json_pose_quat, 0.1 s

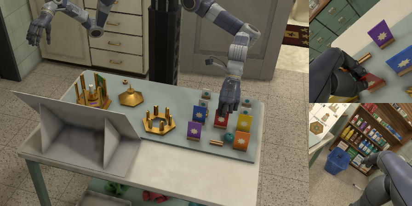R 421 -430 1004, 42 4 -90, 90 9 43, 96, tips 15 -12 123, 21 106 124, 4 106 125, -13 107 122, -28 104 102. L 533 472 932, 1 0 -100, -100 -6 -1, 0, tips 15 -38 125, 24 -54 126, 6 -54 126, -10 -40 66, -22 -39 59. Base. Camera 1598 583 1813, -73 -27 -63, -35 94 1
{"right": {"position": [0.421, -0.430, 1.004], "rotation": [0.146, 0.655, 0.724, 0.163], "gripper": 0.096, "thumb": [0.015, -0.012, 0.123], "index": [0.021, 0.106, 0.124], "middle": [0.004, 0.106, 0.125], "ring": [-0.013, 0.107, 0.122], "little": [-0.028, 0.104, 0.102]}, "left": {"position": [0.533, 0.472, 0.932], "rotation": [0.002, -0.730, 0.684, -0.002], "gripper": 0.000, "thumb": [0.015, -0.038, 0.125], "index": [0.024, -0.054, 0.126], "middle": [0.006, -0.054, 0.126], "ring": [-0.010, -0.040, 0.066], "little": [-0.022, -0.039, 0.059]}, "base": [0.000, 0.000, 0.000]}

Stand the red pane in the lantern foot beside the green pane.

{"right": {"rotation": [0.146, 0.655, 0.723, 0.163]}, "left": {"position": [0.533, 0.472, 0.931], "thumb": [0.017, -0.060, 0.116], "index": [0.021, -0.043, 0.121], "middle": [0.005, -0.046, 0.121], "ring": [-0.010, -0.040, 0.064], "little": [-0.021, -0.039, 0.058]}}
